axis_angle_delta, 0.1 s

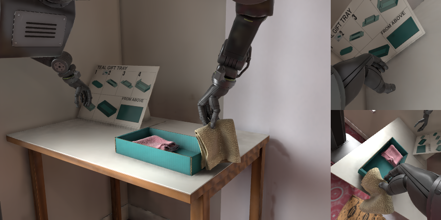R 421 -330 870, -4 -25 -97, 13 96 -26, 0, tips 21 37 102, 18 53 106, 3 46 104, -10 42 102, -23 43 92. L 526 317 853, -9 0 -100, -100 -4 9, 43, tips 12 -12 105, 18 -67 105, 3 -68 105, -11 -68 102, -24 -69 92. Base. Camera -332 -656 1082, 82 53 -20, 54 -84 -1

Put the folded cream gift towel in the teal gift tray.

right position: 0.2 1.9 -0.8; rotation: -1.00 0.03 0.00 3.0; thumb: 0.0 3.6 -2.8; index: -0.2 -3.1 -1.5; middle: 0.1 -1.0 -0.6; ring: 0.0 0.0 0.0; little: 0.0 0.0 0.0
left position: 0.0 0.0 0.0; rotation: -1.00 0.01 0.02 0.1; gripper: 4.3; thumb: 0.0 0.0 0.0; index: 0.0 0.0 0.0; middle: 0.0 0.0 0.0; ring: 0.0 0.0 0.0; little: 0.0 0.0 0.0
base: 0.0 0.0 0.0
